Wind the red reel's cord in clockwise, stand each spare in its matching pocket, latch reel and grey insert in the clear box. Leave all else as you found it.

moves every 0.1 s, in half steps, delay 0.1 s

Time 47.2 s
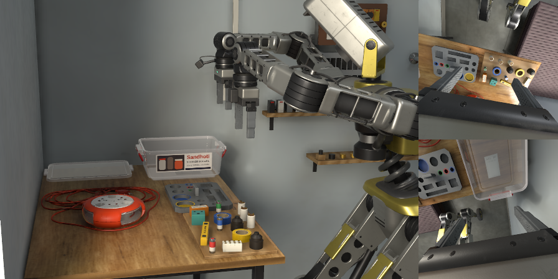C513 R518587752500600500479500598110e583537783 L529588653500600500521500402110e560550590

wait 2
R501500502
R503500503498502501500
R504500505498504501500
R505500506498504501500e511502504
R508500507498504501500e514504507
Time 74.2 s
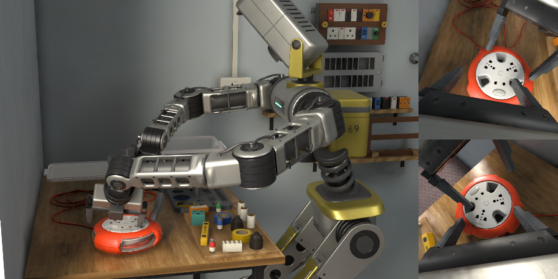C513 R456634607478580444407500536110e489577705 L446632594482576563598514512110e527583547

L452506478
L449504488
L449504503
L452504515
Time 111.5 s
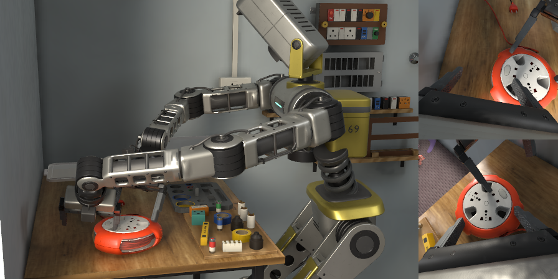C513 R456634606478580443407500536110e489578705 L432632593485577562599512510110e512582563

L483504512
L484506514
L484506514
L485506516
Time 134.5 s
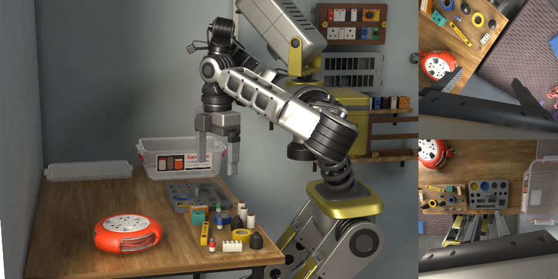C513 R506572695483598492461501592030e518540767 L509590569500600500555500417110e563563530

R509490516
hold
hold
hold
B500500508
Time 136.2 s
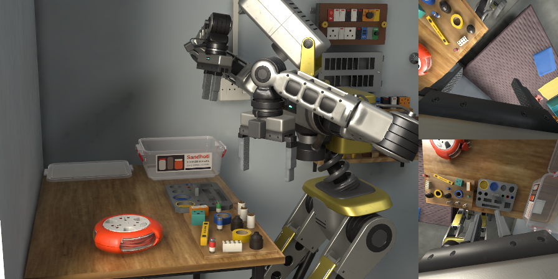C513 R507570683487599490443501582030e504540755 L537590557501600500572499431110e599563531

R503500501 B445500500
B450500500
B460500500
B475500500
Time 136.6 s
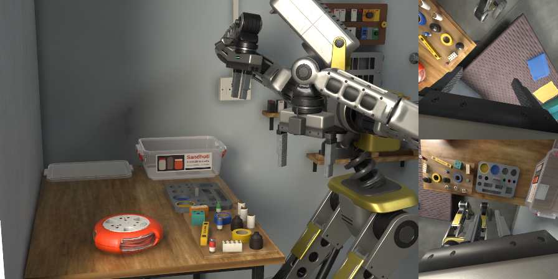C513 R529570690486599490443501583030e525540763 L559590565500600500572500431110e620563539

B491500498
B501500491
B503500478
B501500464
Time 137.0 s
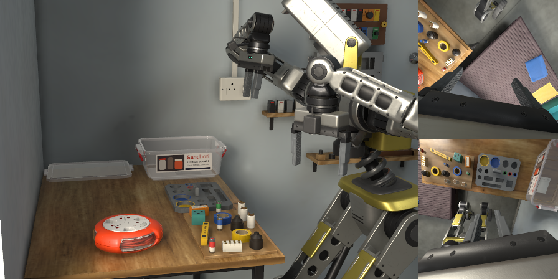C513 R535570693486599490444501583030e532540766 L564590567500600500572500430110e625563541

B500500451
R501500502 L499500503 B499500441
B499500432
B499500427
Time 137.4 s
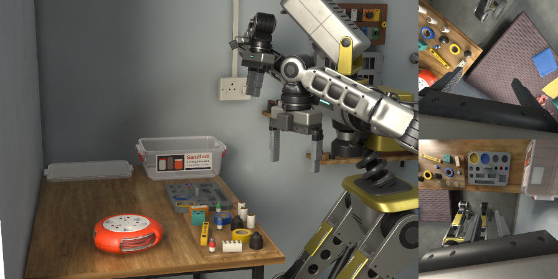C513 R538570703485599492456501590030e545540776 L550590575501600500562500421110e607563540

R501500502 L500500500 B500500424
R500500500500502500500 B500500424
B500500427
L500500500 B500500433
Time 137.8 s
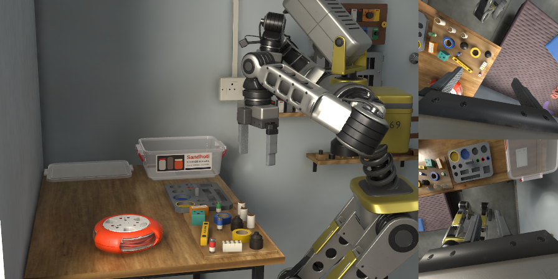C513 R548570719484599495477501597030e570540789 L530590591501600500543500410110e578562545

B500500441
B500500450
B500500463
L501500497 B500500476
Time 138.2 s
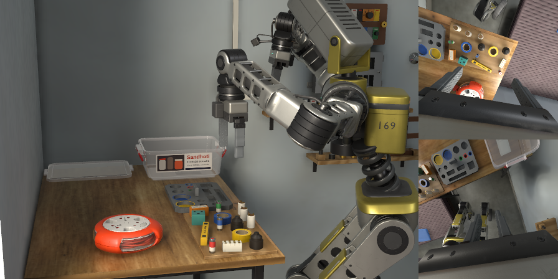C513 R557570730483599498496501600030e592540794 L517590608501600500526499403110e556562554

R499500498 L501500497
R499500498502498499500 L501500497
hold
R498500501500500500500
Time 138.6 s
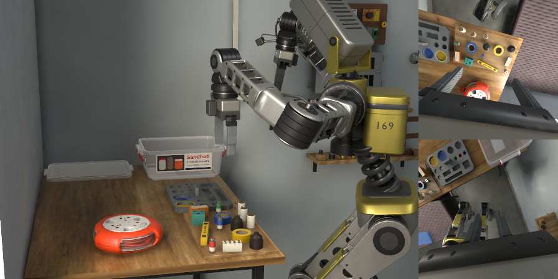C513 R560570733483599499499501600030e597540795 L515590612501600500522500402110e551563556

hold
R500500500
hold
hold
hold
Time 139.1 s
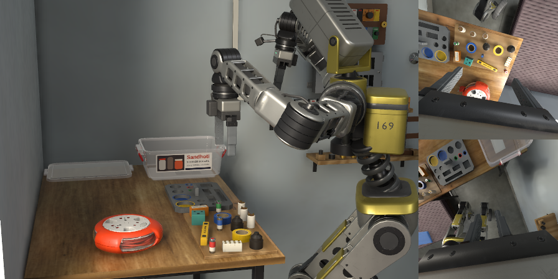C513 R560570733483599499499501600030e597540795 L515590611501600500522500402110e551563556

L500476500
L500452500
L501442502e494466507
L500444500e504450505
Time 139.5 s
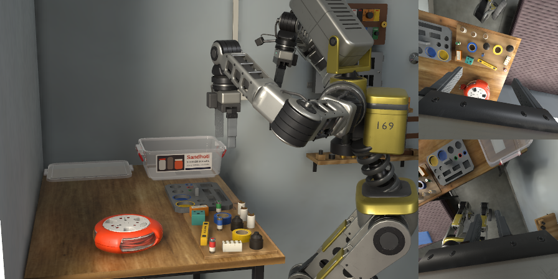C513 R560570733483599499499501600030e597540795 L515583611500600500522500402110e550561557

L500448500e509448505
L498492501e511474500
L497548503501502502500
L496570502
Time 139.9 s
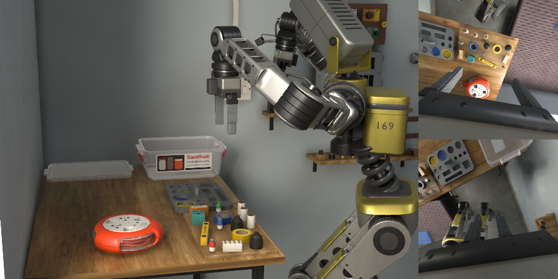C513 R560570733483599499499501600030e597540795 L515578612500600500522500402110e551553558

L498560501
L501534502
L501514502
hold
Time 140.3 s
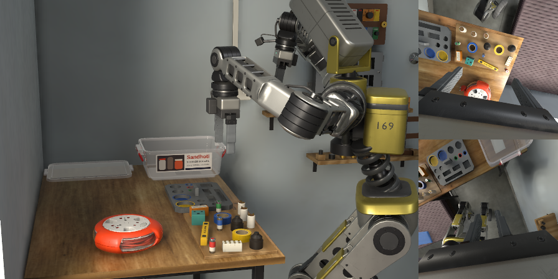C513 R560570733483599499499501600030e597540795 L514589612500600500521500402110e553557556

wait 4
L500498500
hold
hold
hold
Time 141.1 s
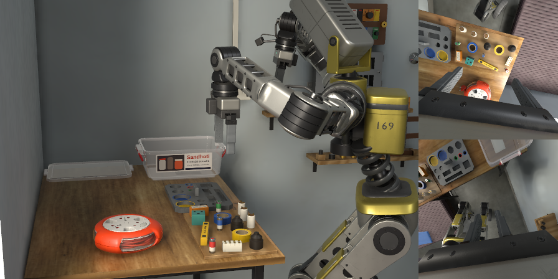C513 R560570733483599499499501600030e597540795 L514589612500600500521500402110e553557556

B499500498
B496500491
L500500500 B492500484
B493500485
hold
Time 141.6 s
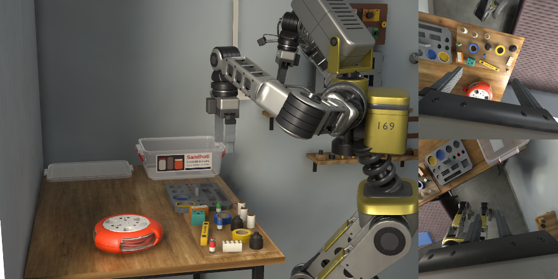C513 R563570733483599500502501600030e601540795 L514589614500600500519500402110e552557557

hold
hold
hold
hold
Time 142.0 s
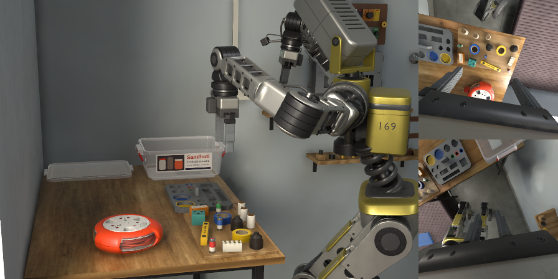C513 R564570734483599500503501600030e604540795 L514589615500600500517500402110e551557557

hold
L499502487500496500500
L499502478500494500500
L501502482
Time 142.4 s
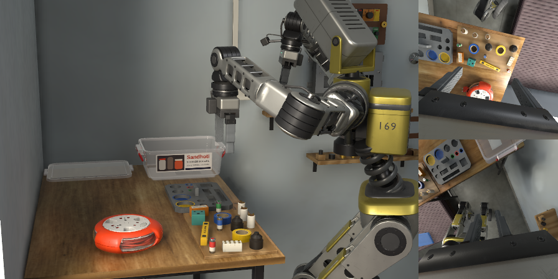C513 R564570734483599500503501600030e604540795 L514589613500600500519500402110e552558557

hold
hold
hold
hold
L494522483500498500487
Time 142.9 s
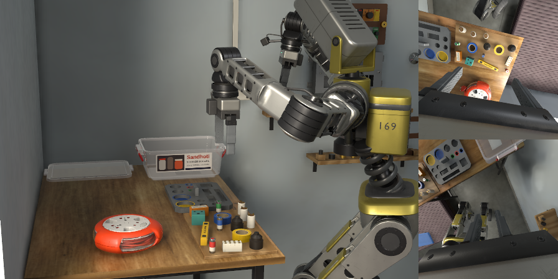C513 R564570734483599500503501600030e604540795 L514589612500600500520500402110e553559556

L489548461500496500464
L486572440500494500500
L483586429500494500476
L482594422500494500500
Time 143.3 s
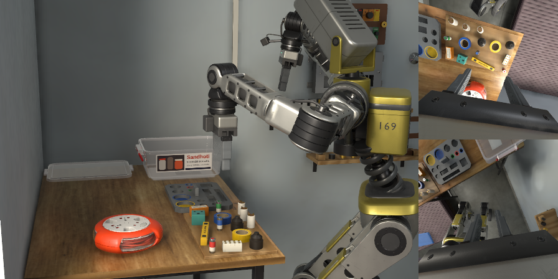C513 R564570734483599500503501600030e604540795 L512600603500600500523500403059e558564553

L482596422500494500477
L484590430498494501500
L486580440498494501500
L490566454
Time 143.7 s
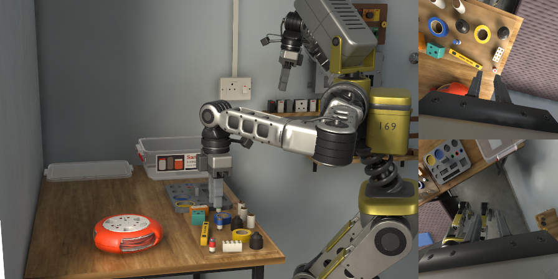C513 R564570734483599500503501600030e604540795 L508620587500600500527500404026e569571549

L492556468500498500500
L495552485e504506500
L499548494498498501497e501510502
L499528498e500506500
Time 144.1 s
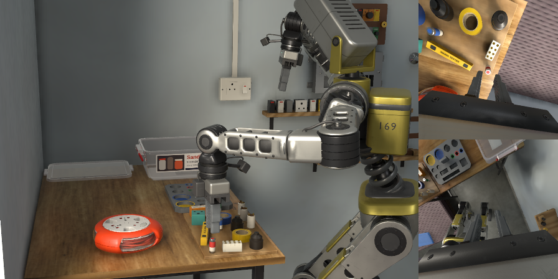C513 R564570734483599500503501600030e604540795 L507633582501600500529500404026e571572549

L500508500
hold
hold
L500500500
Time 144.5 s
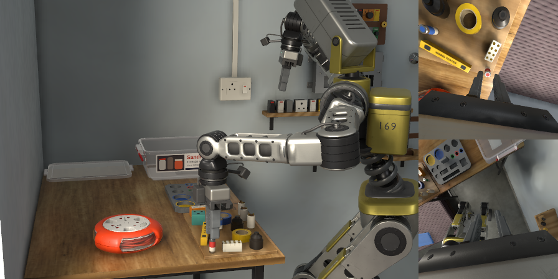C513 R564570734483599500503501600030e604540795 L507635581500600499529499404023e571573549

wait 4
L499514503
L499528503503500501500
L501530502
L500524500
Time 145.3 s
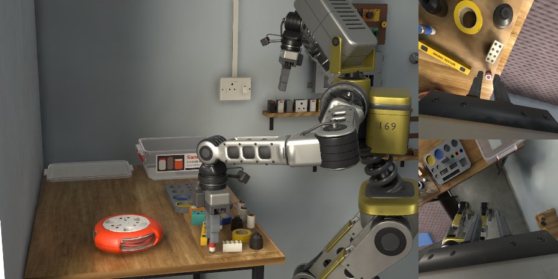C513 R564570734483599500503501600030e604540795 L507639582500600500529500404023e570572549

L500516500
hold
hold
L501500502500500500489
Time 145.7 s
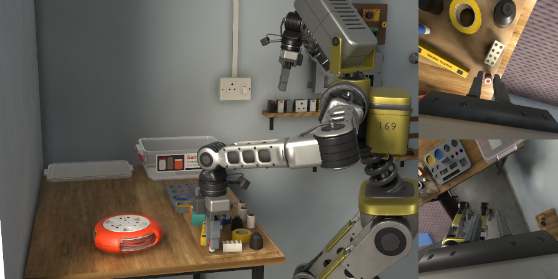C513 R564570734483599500503501600030e604540795 L507641582500600501529501404023e570572549

hold
hold
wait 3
L500472500
L497448508
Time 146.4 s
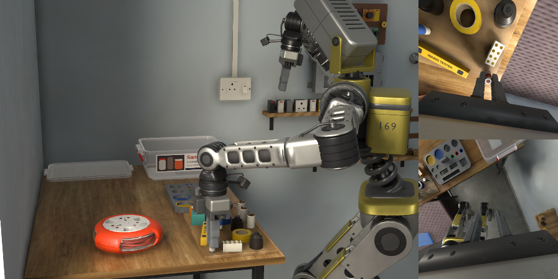C513 R564570734483599500503501600030e604540795 L507641582500600501529501404014e570572549

L492444545
L489458586
L485476612
L483492622
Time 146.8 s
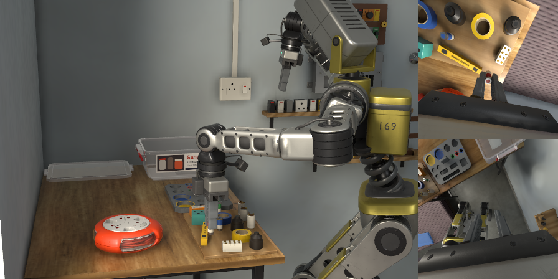C513 R564570734483599500503500600030e604540795 L506631591500600500529501404014e565570550

L484500624
L485502626500498500500e401462563
L484502624e405460572
L481500623
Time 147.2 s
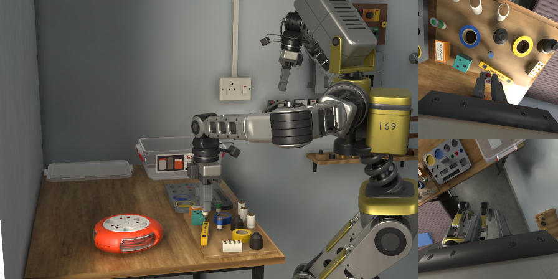C513 R564570734483599500503500600030e604540795 L503630614500600500530500404014e545563561

L482500625
L482500625502498499500
L484502624
L484502624
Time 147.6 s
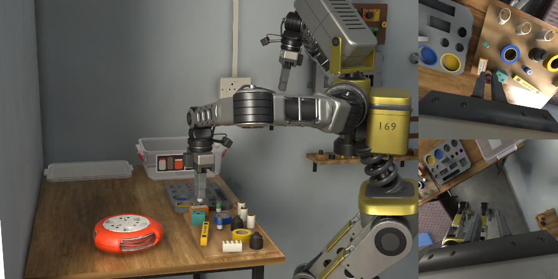C513 R564570734483599500503500600030e604540795 L499630644500600500531499405014e527557580

L484500624e453492614
L484500624
L482500625
L484502624
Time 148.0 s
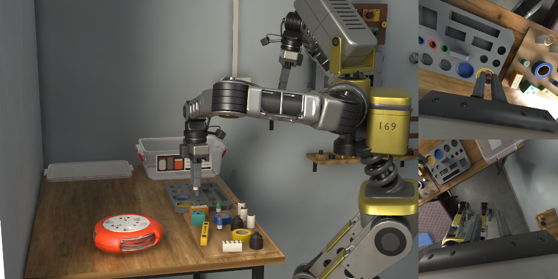C513 R564570734483599500503500600030e604540795 L496631667501600500531499405014e516556604

L484504619501498502500
L484506610
L488510589
L490516566
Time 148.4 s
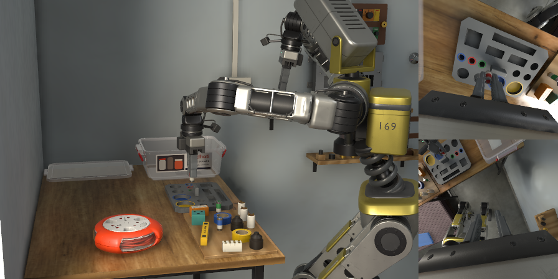C513 R564570734483599500503500600030e604540795 L492632695500600500532500405014e514560629

L492530536
L496540515
L497528503
hold
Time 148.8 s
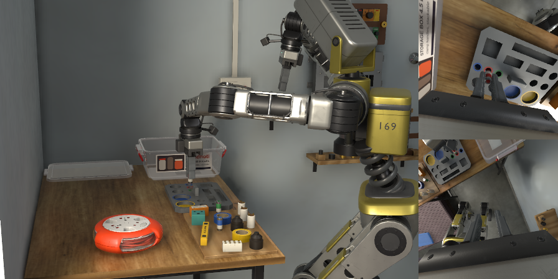C513 R564570734483599500503500600030e604540795 L491637705500600500532500405014e516565640

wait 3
L500500500
hold
hold
L500502500
L501504497
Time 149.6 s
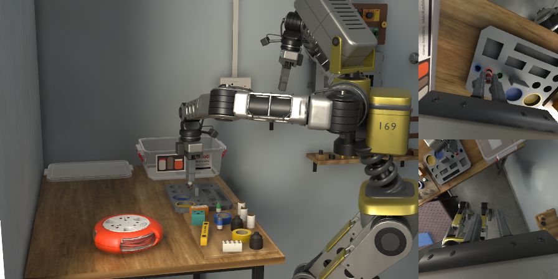C513 R564570734483599500503501600030e604540795 L491639705500600500532500405014e516566640

L501506497
L501506497
L500506500
L500510500
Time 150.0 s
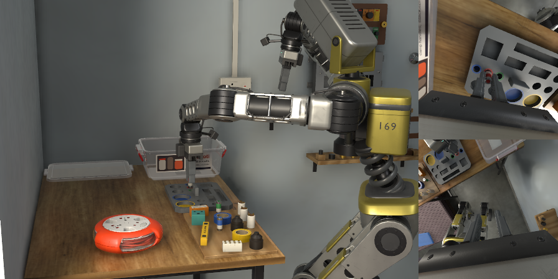C513 R564570734483599500503501600030e604540795 L491640705500600500532500405014e515566639

L500512500
L500512500
L500510500
hold
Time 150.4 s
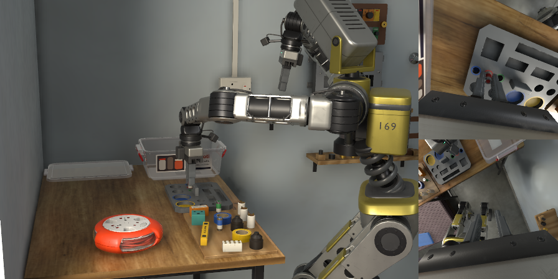C513 R564570734483599500503501600030e604540795 L491642705500600500532500405014e515568640

hold
hold
L500502500500500500507
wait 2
L500482500
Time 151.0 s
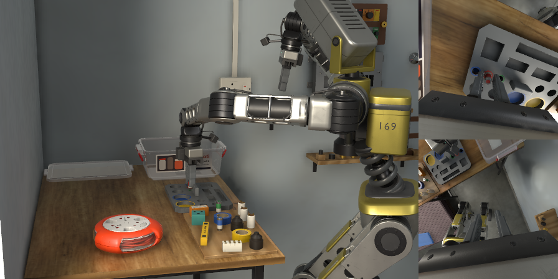C513 R564570734483599500503501600030e604540795 L491643705500600500532500405021e515568640

L499456498
L505442473502498499500
L518450433e489452424
L524468399500498500500
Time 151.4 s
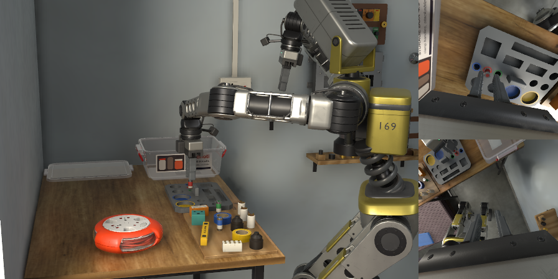C513 R564570734483599500503501600030e604540795 L491635703500600500532501405021e515564636

L528486384499496498500
L530498379
L530502377499498498500
L530502377498498501500
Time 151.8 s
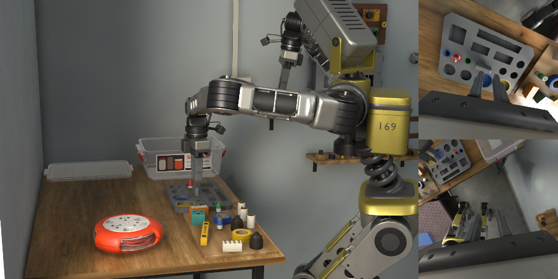C513 R564570734483599500503501600030e604540795 L497631680500600501534501406021e515557612

L530502377497496499500
L532502378499496498500e550498387
L532502378499496498503
L530502379
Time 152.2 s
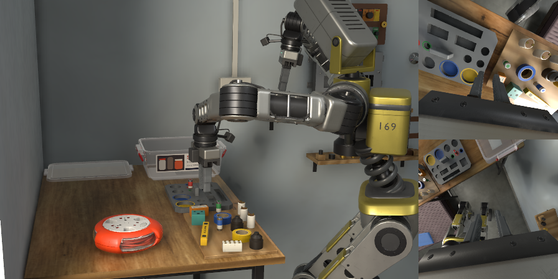C513 R564570734483599500503501600030e604540795 L503631654500600501537501407021e523556587

L528502378499498498500
L526504389
L525504405497498499500
L518510428
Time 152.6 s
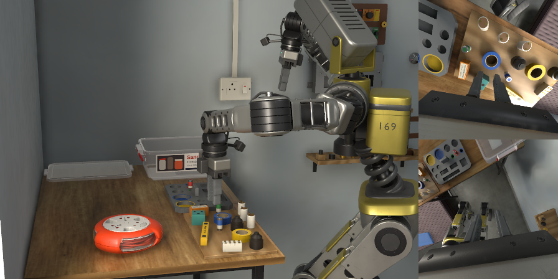C513 R564570734483599500503501600030e604540795 L509631629500600501538501408024e540561565

L511518451498498501500
L507518473
hold
L499502498
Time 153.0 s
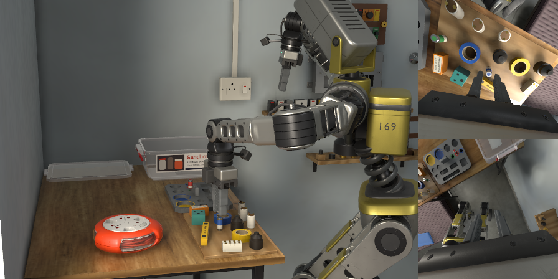C513 R564570734483599500503501600030e604540795 L512634617500600500539500408024e550565557

hold
hold
L500502500
L499514503
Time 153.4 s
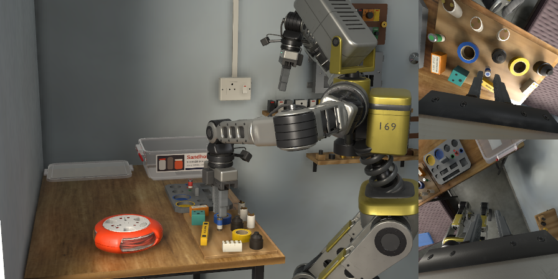C513 R564570734483599500503501600030e604540795 L512635617500600500539500408024e550565557

L499528503
L499532503
L500526500
L500516500
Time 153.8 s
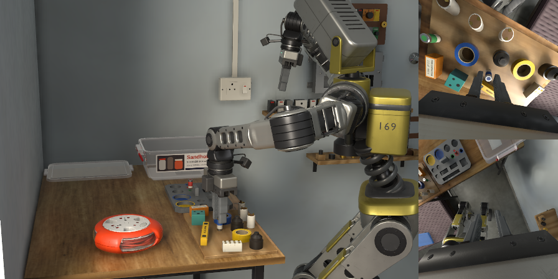C513 R564570734483599500503501600030e604540795 L512640618500600500539500408024e548565558

L500508500
hold
hold
L500500500500500500488
